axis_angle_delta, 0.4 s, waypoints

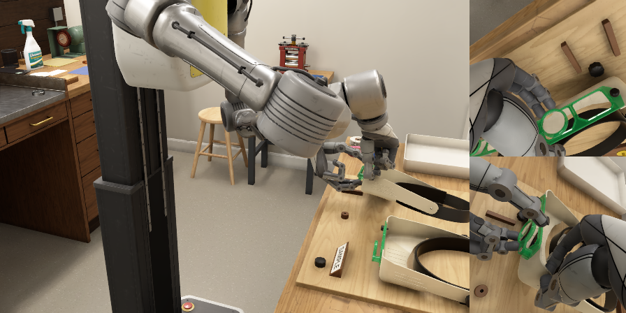R 523 14 976, 4 -26 -97, 38 90 -22, 0, tips 19 48 121, 21 61 123, 7 49 67, -11 47 60. L 484 77 968, 99 2 -14, 13 25 96, 45, tips 14 -21 134, 26 -83 135, 7 -81 135, -11 -44 70. Base. Camera 571 -1009 1466, -33 85 -40, 93 36 0

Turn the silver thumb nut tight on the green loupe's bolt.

right position: 0.6 0.0 -0.6; rotation: 0.67 -0.54 0.51 1.8; thumb: 0.1 1.5 -0.7; index: 0.1 -1.6 -0.9; middle: 0.0 0.0 -0.1; ring: 0.0 0.0 0.0
left position: -1.6 -0.1 0.5; rotation: -0.96 -0.24 -0.14 0.1; gripper: 4.4; thumb: 0.0 0.0 0.0; index: 0.0 0.1 0.0; middle: 0.0 0.1 0.0; ring: 0.0 0.1 0.2
base: 0.0 0.0 0.0
